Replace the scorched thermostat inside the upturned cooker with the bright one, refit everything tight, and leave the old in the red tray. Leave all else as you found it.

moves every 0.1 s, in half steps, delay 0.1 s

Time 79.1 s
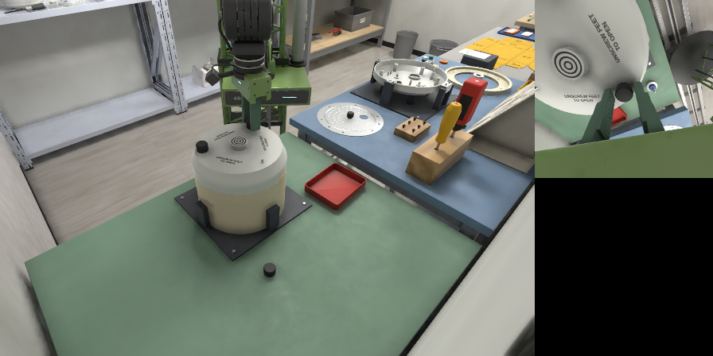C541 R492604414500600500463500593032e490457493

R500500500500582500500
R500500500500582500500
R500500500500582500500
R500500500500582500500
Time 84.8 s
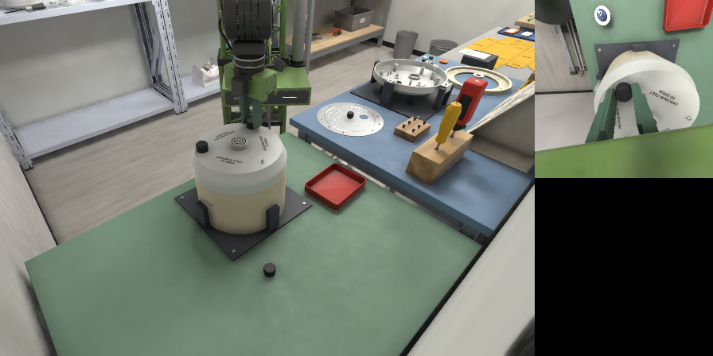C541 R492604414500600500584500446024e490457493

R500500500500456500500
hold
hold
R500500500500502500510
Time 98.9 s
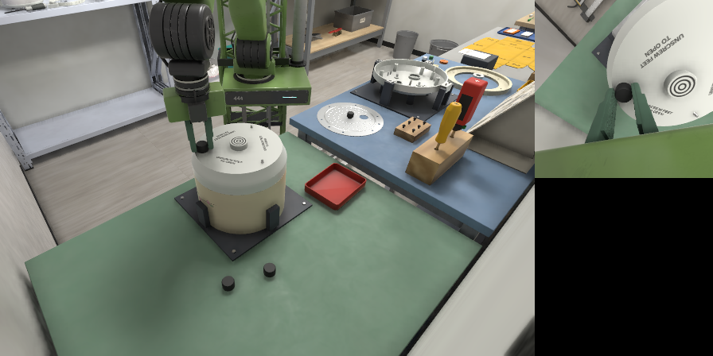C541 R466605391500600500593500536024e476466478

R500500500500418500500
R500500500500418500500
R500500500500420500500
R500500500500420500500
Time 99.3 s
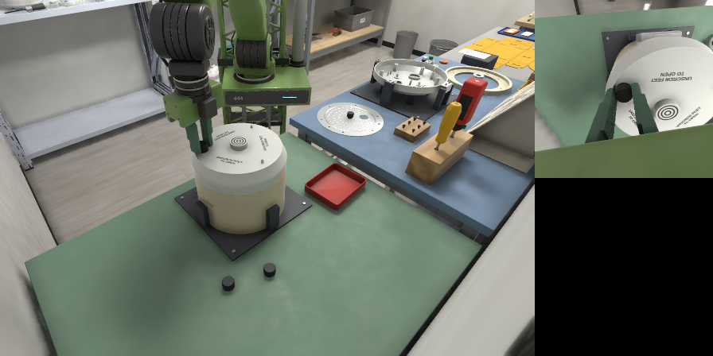C541 R466605391500600500554500584024e476466478

R500500500500418500500
R500500500500418500500
R500500500500420500500
R500500500500420500500
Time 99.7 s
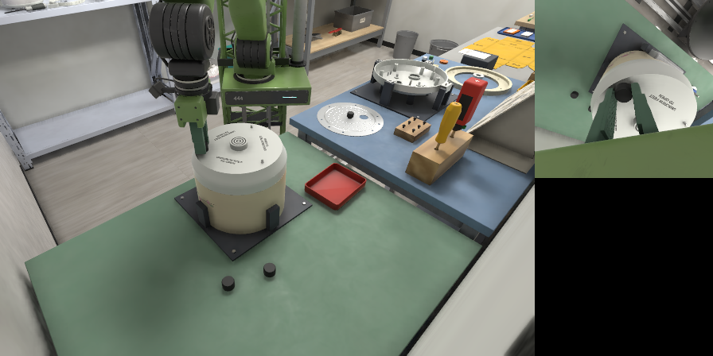C541 R466605391500600500496500600024e476466478

R500500500500418500500
R500500500500418500500
R500500498500418500500
R500500498500420500500
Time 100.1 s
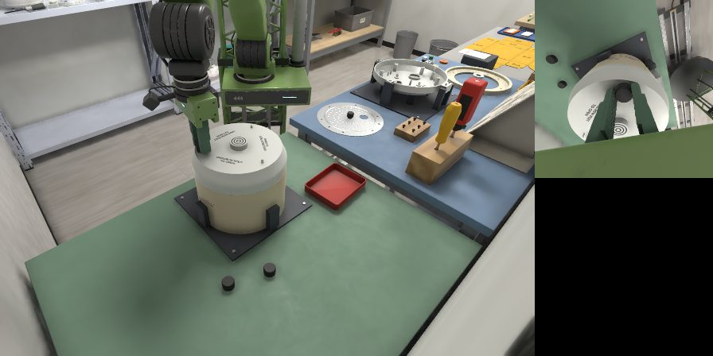C541 R466605391500600500439500579024e476466478

R500500498500420500500
R500500500500418500500
R500500498500418500500
R500500498500418500500
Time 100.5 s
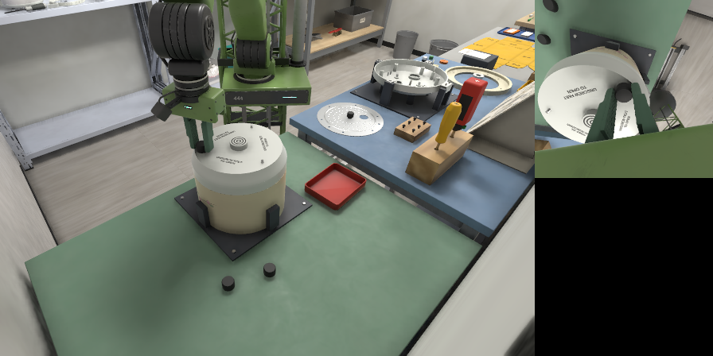C541 R466605391500600500404500529024e476466478

R500500498500420500500
R500500498500420500500
R500500498500418500500
R500500498500418500500
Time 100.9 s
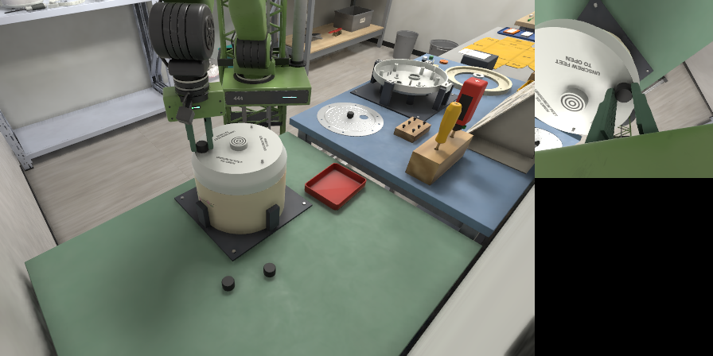C541 R466605391500600500405500469024e476466478

R500500500500420500500
R500500500500420500500
R500500500500418500500
R500500500500418500500
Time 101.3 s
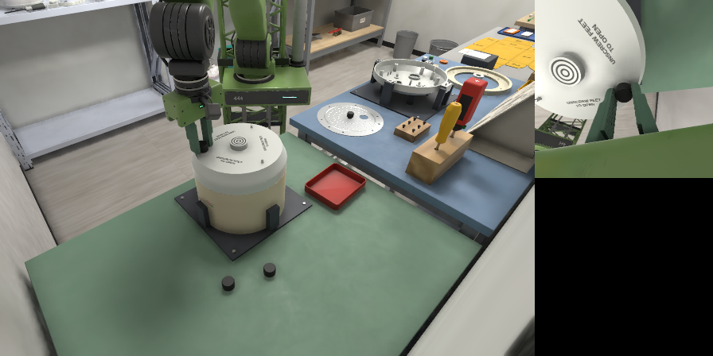C541 R466605391500600500441500419024e476466478

R500500500500418500500
R500500500500418500500
R500500500500420500500
R500500500500420500500
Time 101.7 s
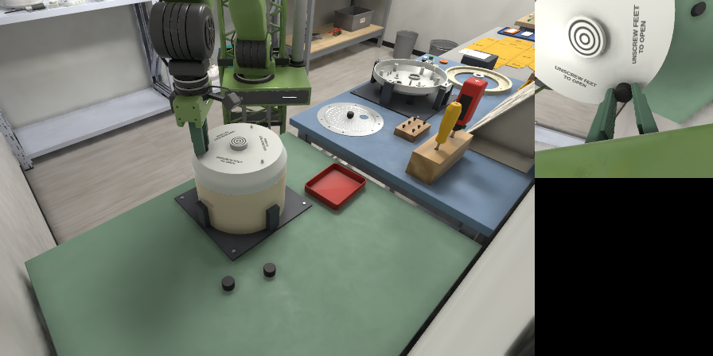C541 R465605391500600500499500400024e476466478

R500500500500418500500
R500500500500418500500
R500500500500420500500
R500500500500420500500
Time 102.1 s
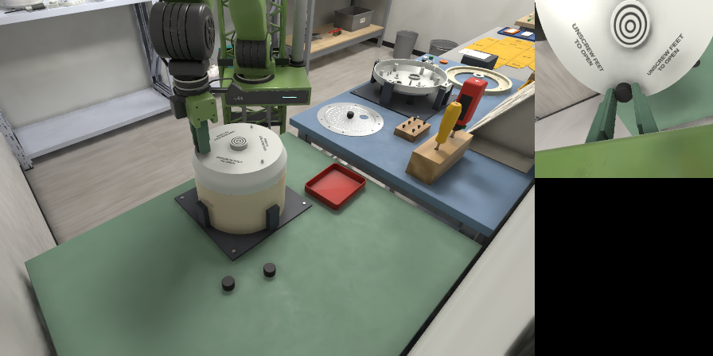C541 R466605391500600500557500418024e476466478

R500500500500418500500
R500500500500436500500
R500500500500470500500
hold
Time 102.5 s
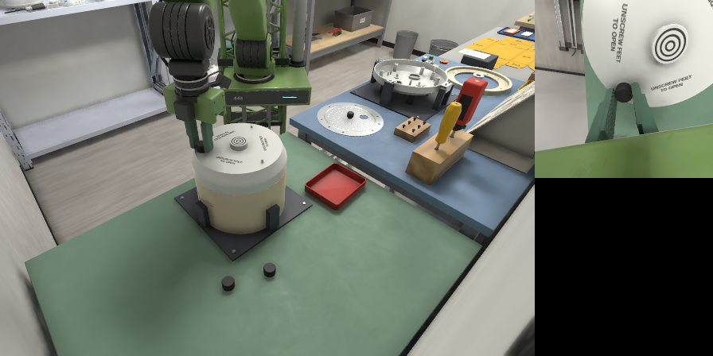C541 R466605391500600500592500461024e476466478

hold
R500500500500512500510
R500500500500528500508
R500498500500550500500
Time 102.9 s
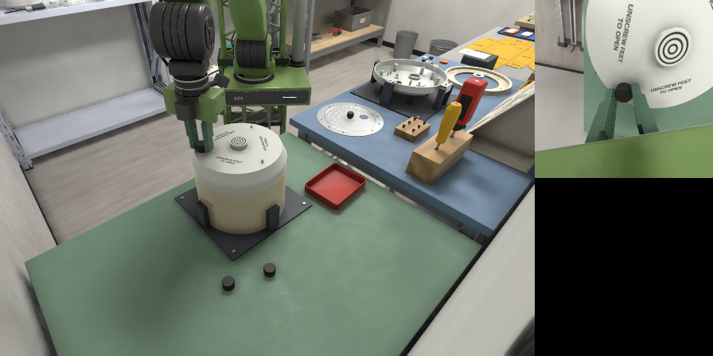C541 R466605391500600500592500461025e476466478

R500498500500570500500
R500500500500580500500
R500500500500582500500
R500500500500582500500
